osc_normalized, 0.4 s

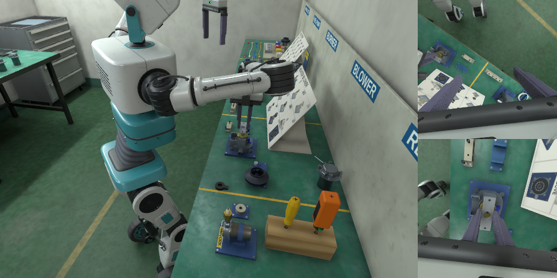R 437 -146 123, 0 0 -100, 72 -69 0, 27. L 480 167 425, 0 0 -100, 0 100 0, 128. Base. Camera -195 -845 713, 44 68 -58, 84 -54 0

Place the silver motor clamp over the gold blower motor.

[-0.001, -0.004, -0.068, 0.000, 0.000, 0.000, 1.00, 0.000, 0.000, 0.000, 0.000, 0.000, 0.000, -1.00, 0.000, 0.000, 0.000]
